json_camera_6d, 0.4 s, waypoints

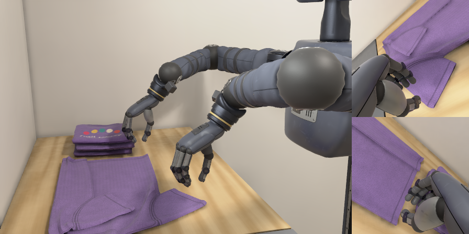R -112 66 1263, 2 97 23, -98 7 -20, 17, tips 16 34 123, 21 65 124, 4 66 124, -12 67 122, -27 69 109. L 41 139 937, 2 97 23, 98 -7 20, 24, tips 15 -28 124, 21 -66 125, 4 -67 125, -12 -67 122, -27 -69 109. Base. Camera 1226, -2 -97 -23
{"right": {"position": [-0.112, 0.066, 1.263], "rotation": [0.209, 0.221, -0.953, -0.978, 0.068, -0.199], "gripper": 0.017, "thumb": [0.016, 0.034, 0.123], "index": [0.021, 0.065, 0.124], "middle": [0.004, 0.066, 0.124], "ring": [-0.012, 0.067, 0.122], "little": [-0.027, 0.069, 0.109]}, "left": {"position": [0.041, 0.139, 0.937], "rotation": [-0.206, -0.220, 0.953, 0.978, -0.071, 0.195], "gripper": 0.024, "thumb": [0.015, -0.028, 0.124], "index": [0.021, -0.066, 0.125], "middle": [0.004, -0.067, 0.125], "ring": [-0.012, -0.067, 0.122], "little": [-0.027, -0.069, 0.109]}, "base": [0.000, 0.000, 0.000]}

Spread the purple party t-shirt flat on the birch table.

{"right": {"position": [-0.111, 0.114, 1.274], "rotation": [0.209, 0.221, -0.953, -0.978, 0.067, -0.199], "gripper": 0.024, "thumb": [0.015, 0.027, 0.125], "index": [0.021, 0.066, 0.126], "middle": [0.004, 0.067, 0.125], "ring": [-0.012, 0.067, 0.122], "little": [-0.028, 0.069, 0.109]}, "left": {"position": [0.042, 0.185, 0.954], "rotation": [-0.211, -0.221, 0.952, 0.977, -0.066, 0.201], "gripper": 0.024, "thumb": [0.015, -0.027, 0.124], "index": [0.021, -0.066, 0.125], "middle": [0.003, -0.066, 0.125], "ring": [-0.012, -0.067, 0.122], "little": [-0.027, -0.069, 0.109]}, "base": [0.000, 0.000, 0.000]}
